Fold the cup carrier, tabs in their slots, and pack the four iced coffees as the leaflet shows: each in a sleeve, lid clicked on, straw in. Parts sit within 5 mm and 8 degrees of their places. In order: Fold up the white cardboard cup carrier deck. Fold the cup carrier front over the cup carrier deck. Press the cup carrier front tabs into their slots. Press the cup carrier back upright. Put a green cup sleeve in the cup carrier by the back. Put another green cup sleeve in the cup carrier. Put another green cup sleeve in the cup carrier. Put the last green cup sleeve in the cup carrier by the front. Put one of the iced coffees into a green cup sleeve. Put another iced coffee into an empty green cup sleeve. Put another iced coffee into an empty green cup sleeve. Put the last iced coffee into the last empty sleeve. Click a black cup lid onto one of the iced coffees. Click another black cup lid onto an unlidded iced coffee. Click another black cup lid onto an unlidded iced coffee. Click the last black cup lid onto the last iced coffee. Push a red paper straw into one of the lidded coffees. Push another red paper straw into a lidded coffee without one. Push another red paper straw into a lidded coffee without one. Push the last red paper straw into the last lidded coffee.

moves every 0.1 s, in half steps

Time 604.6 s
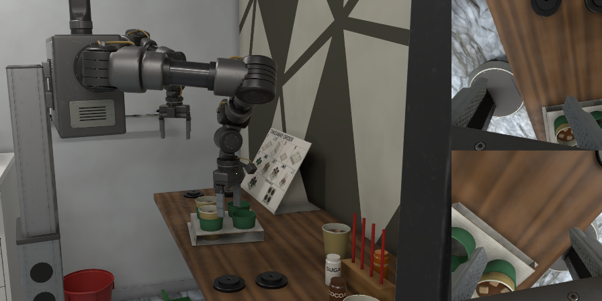C511 R502616613500600500455501411100e518515563 L451581738500600500597500474093e411488778

R547500395500510500500e485486389
R549500394500510500500e479484391
R547500395500510500500e473486397
R548500392499510498500e468486400
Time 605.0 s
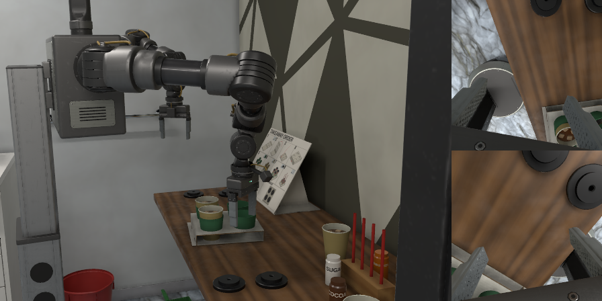C511 R511616591500600501449500414100e513512541 L451581738500600500597500474093e411488778

R547500395499510498500
R547500395500510500500
R547502395500510500500
R549500394500510500500
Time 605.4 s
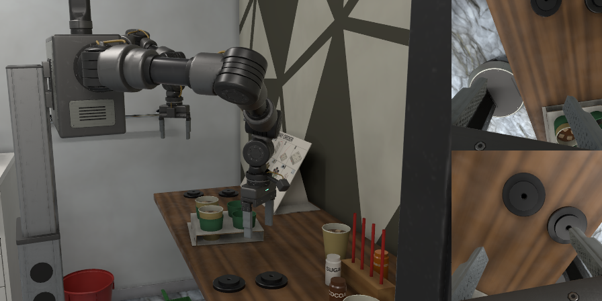C511 R520616572500600501444500417100e505510522 L451581738500600500597500474093e411488778

R547500395500510500500e456508433
R547500395500510500500e458504441
R546500393499510498500
R548500396499510498500
